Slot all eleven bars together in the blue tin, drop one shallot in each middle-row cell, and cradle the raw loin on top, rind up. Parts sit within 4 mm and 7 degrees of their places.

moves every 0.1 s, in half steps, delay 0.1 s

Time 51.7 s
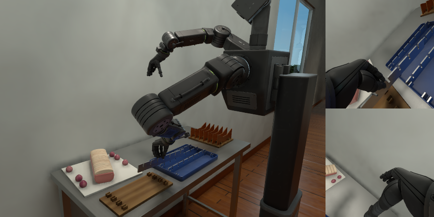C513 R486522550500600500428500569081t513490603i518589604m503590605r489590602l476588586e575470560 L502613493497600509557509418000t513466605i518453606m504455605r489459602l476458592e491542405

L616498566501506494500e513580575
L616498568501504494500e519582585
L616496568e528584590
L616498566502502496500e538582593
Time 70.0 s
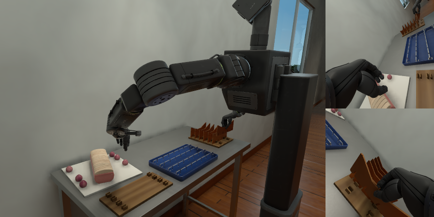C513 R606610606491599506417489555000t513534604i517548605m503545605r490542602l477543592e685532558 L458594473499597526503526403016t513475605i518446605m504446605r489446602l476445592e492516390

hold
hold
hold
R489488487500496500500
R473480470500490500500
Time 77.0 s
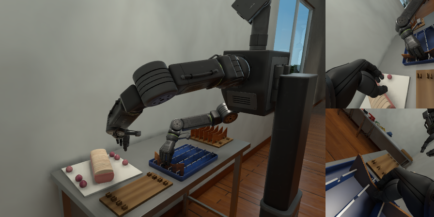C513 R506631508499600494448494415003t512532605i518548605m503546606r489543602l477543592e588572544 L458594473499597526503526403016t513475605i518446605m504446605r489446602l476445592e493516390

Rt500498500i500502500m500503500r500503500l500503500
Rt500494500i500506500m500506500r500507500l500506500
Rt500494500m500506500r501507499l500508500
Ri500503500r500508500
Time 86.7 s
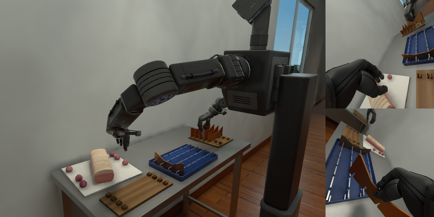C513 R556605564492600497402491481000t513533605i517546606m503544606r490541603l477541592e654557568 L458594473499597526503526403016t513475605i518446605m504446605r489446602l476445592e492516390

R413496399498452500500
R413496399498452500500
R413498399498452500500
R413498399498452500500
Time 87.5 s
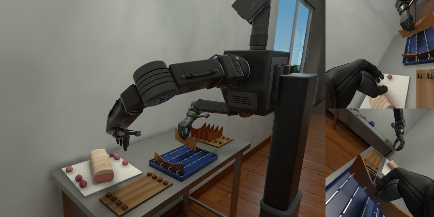C513 R526606529496600493428492431000t512533605i517546606m503544606r490541603l477541592e612570563 L458594473499597526503526403016t513475605i518446605m504446605r489446602l476445592e493516390

R433552422498458502500
R455560446500468502500
R475558468500480502500
R495540488
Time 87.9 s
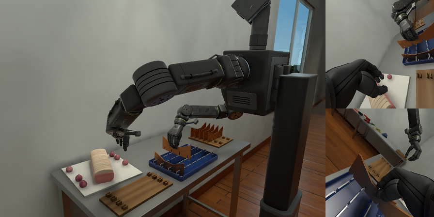C513 R514615516498600491447492416000t512533605i517546606m503544606r490541603l477541592e598571555 L458594473499597526503526403016t513475605i518446605m504446605r489446602l476445592e493516390

R502520498
hold
R504500502500500500500
R502498500
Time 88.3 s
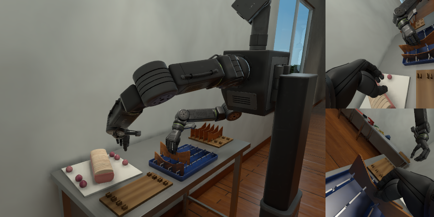C513 R514619516498600491449491415000t512533605i517546606m503544606r490541603l477541592e597571554 L458594473499597526503526403016t513475605i518446605m504446605r489446602l476445592e493516390

hold
hold
hold
Rt500512496m500499500r500498499
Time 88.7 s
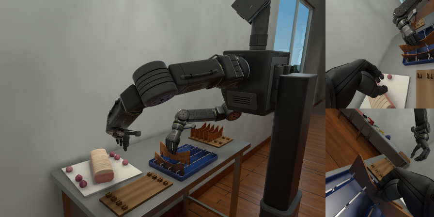C513 R514619516499600491449491415000t513533605i517546606m503544606r490541603l477541592e597571554 L458594473499597526503526403016t513475605i518446605m504446605r489446602l476445592e493516390

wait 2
R504502502500500502500
R504508502502502502500
R506512501
R506514501502502502500
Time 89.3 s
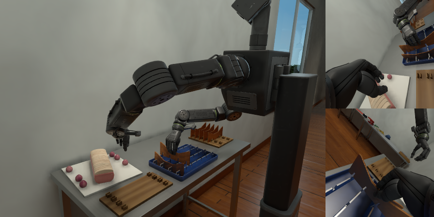C513 R514620516498600492448492415000t513533605i517546606m503544606r489541603l477541592e597572554 L458594473499597526503526403016t513475605i518446605m504446605r489446602l476445592e493516390

R506520499
R504524500
R502518500
hold
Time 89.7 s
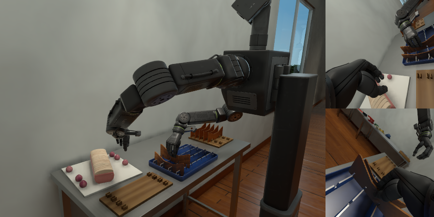C513 R514624516497600492448492415000t513533605i517546606m503544606r489541603l477541592e598572553 L458594473499597526503526403016t513475605i518446605m504446605r489446602l476445592e493516390

hold
hold
R504498500
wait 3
R502512500502500500500
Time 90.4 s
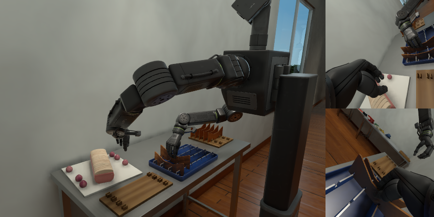C513 R514625516497600492448492415000t513533605i517546606m503544606r489541603l477541592e598572553 L458594473499597526503526403016t513475605i518446605m504446605r489446602l476445592e493516390

R502526500
R502536498502502500500
R504534498502502502500
R504524498
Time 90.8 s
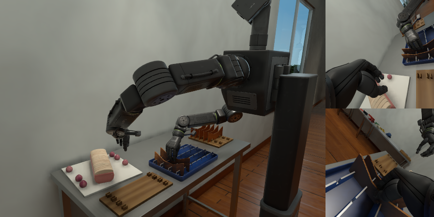C513 R514630516497600493447493415000t513533605i517546606m503544606r489541603l477541592e597573551 L458594473499597526503526403016t513475605i518446605m504446605r489446602l476445592e493516390

Rt500509497i500494498
Rt500503499i500498499m500499499r500499500
Rt500499500i500501500m500501500r500501500l500501500
Rt500499500i500501500m500502500r500502500l500502500
Rt500498500i500502500m500503500r500503500l500503500
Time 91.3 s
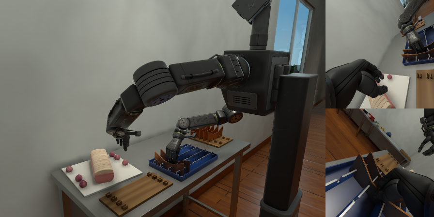C513 R514631516497600494447493415002t513532605i518547606m503545606r489542603l477541592e597574550 L458594473499597526503526403016t513475605i518446605m504446605r489446602l476445592e493516390

Rt500498500i500503500m500503500r500503500l500503500
Rt500494500i500506500m500506500r500507500l500506500
Rt500494500i500506500m500507500r501508499l500512500
Ri500504499r500507499l500512500
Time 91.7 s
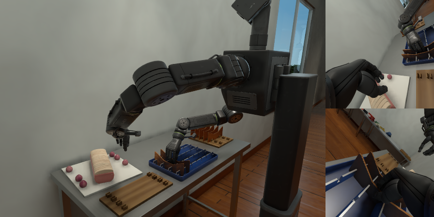C513 R514632516497600494447493415010t513528605i518551606m503550606r489547603l477546592e597574550 L458594473499597526503526403016t513475605i518446605m504446605r489446602l476445592e493516390

Rt500498499m500503499r500506500l500508500
hold
Rr500502500
hold
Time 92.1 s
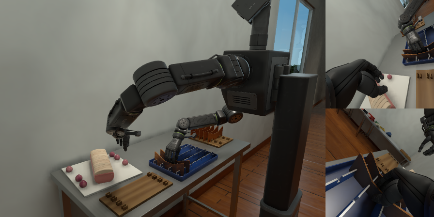C513 R514631516497600494447493415016t513525604i518554605m503554605r490554602l477555592e597574550 L458594473499597526503526403016t513475605i518446605m504446605r489446602l476445592e493516390

hold
hold
hold
hold
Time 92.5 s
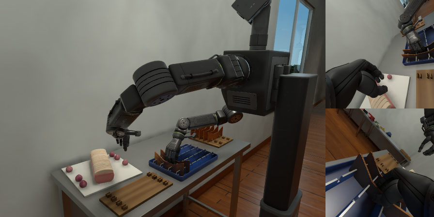C513 R514631516497600494447493415016t513525604i518554605m503554605r490554602l477555592e597574550 L458594473499597526503526403016t513475605i518446605m504446605r489446602l476445592e493516390

hold
R504498502
hold
hold
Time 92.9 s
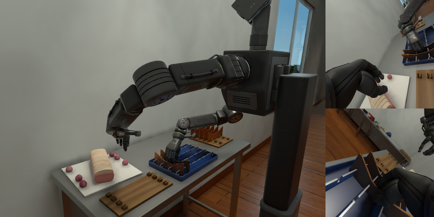C513 R514631516497600494447493415016t513525604i518554605m503554605r490554602l477555592e598574550 L458594473499597526503526403016t513475605i518446605m504446605r489446602l476445592e493516390

hold
R504476502500504500500
R509450509500510500500
R525424528500522500500
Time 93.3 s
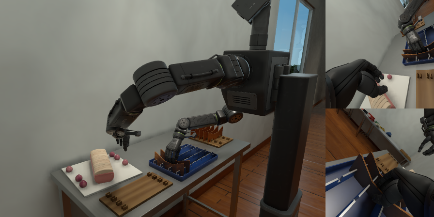C513 R515630516497600494446493416016t513525604i518554605m503554605r490554602l477555592e599573552 L458594473499597526503526403016t513475605i518446605m504446605r489446602l476445592e493516390

R543414551500532500500
R563426575500540502500
R576444594500544502500
R583468605500546502500
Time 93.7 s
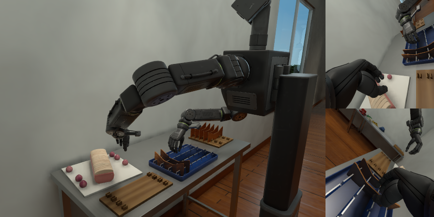C513 R521616525495600495431493428016t513525604i518554605m503554605r490554602l477556592e613572560 L458594473499597526503526403016t513475605i518446605m504446605r489446602l476445592e493516390

R588484609500548500500
R588494609498548500500
R588498611500548500500
R588500611500548500500
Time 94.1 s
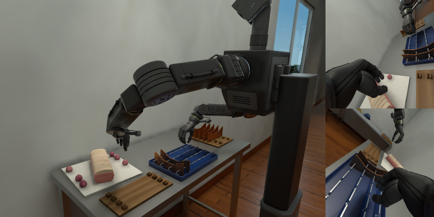C513 R536613544493600496414492450016t513525604i518554605m503554605r490554602l477556592e634568566 L458594473499597526503526403016t513475605i518446605m504446605r489446602l476445592e493516390

R588500611500548500500
R588500609500548502500
R588500609500548502500
R588500609500548502500
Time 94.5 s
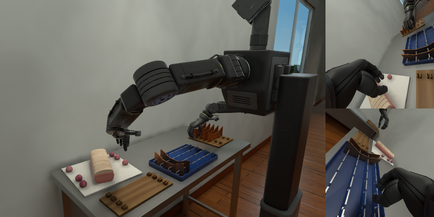C513 R550613563492600498403491476016t513525604i518554605m503554605r490554602l477556592e651560567 L458594473499597526503526403016t513475605i518446605m504446605r489446602l476445592e492516390

R588500609500548500500
R586500609502546500500e566452498
R586500609502546500500
R586500609502548500500
